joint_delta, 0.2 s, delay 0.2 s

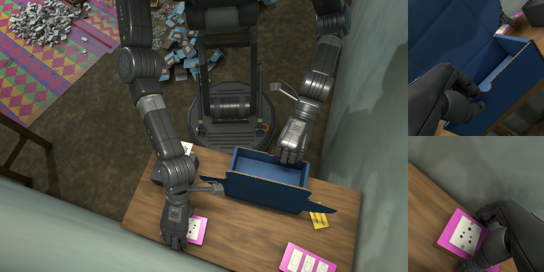R joints 57 0 -49 34 14 -53 46, 677 -100 42, 0 0 -100, 98 -19 0, 96, tips 15 -10 124, 21 103 125, 4 104 125, -12 104 122, -28 101 104. L joints 5 25 -15 108 30 -48 -9, 478 178 72, 33 -10 -94, -83 45 -34, 0, tips 15 -40 124, 20 -54 126, 3 -51 125, -13 -49 122, -27 -50 109. Torso joints 379. Base. Camera 763 60 865, -41 -13 -90, -4 99 -13

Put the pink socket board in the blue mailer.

R502494500482500511498500t500503500i500497500m500497500r500498500l500499501 L499500500500500501500501t501484494i500510496m501503498r501502499l500500500 B500500500
